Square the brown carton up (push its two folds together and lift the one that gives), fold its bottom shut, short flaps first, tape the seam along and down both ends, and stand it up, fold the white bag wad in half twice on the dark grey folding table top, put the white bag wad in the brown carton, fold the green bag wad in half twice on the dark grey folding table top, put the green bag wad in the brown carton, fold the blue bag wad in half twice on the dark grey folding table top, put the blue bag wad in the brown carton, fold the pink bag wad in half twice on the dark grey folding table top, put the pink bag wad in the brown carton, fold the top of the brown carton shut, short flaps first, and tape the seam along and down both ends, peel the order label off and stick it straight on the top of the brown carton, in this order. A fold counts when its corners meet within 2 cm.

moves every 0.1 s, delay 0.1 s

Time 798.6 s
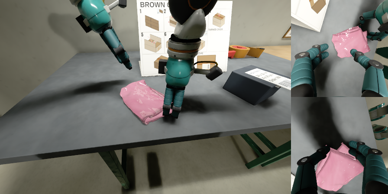C541 R519557305503600500468501405047t500467645i512532646m488531646e583463296 L485530328543590508534492406055t500537646i512464646m488464646e403465277 E493540

R500502497500501499500t500524491i500481494m500481495
R500501498t500516494i500485496m500485496
R499500497500501500500t500505501i500494500m500493500e498497500
R499500497t500496505i500500503m500500503
R499500497t500494505i500503503
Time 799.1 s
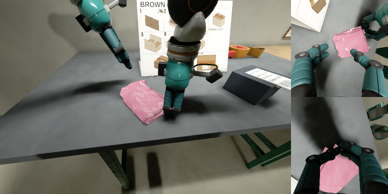C541 R519557303503600500466501406000t500496637i512508641m488508641e583463296 L485530328543590508534492406055t500537646i512464646m488464646e403465277 E493540

R499501497t500493504i500504502m500504502
R499500497t500492504i500505503m500506503
R499500497t500491504i500506503m500508503
R499501497t500495503m500506503
R499502497501499500500t500501500i500499500m500501501
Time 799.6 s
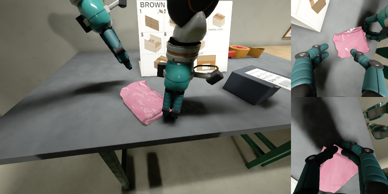C541 R518557302503600500466501406009t500487644i512514646m488512644e582462296 L485530328543590508534492406055t500537646i512464646m488464646e403465277 E493540

R500502498t500507498i500495499m500497500
Rt500509497i500493498m500495499
Rt500506498m500497500
R500501500t500501500i500498500m500499501
R500501500t500498502i500501501m500501502
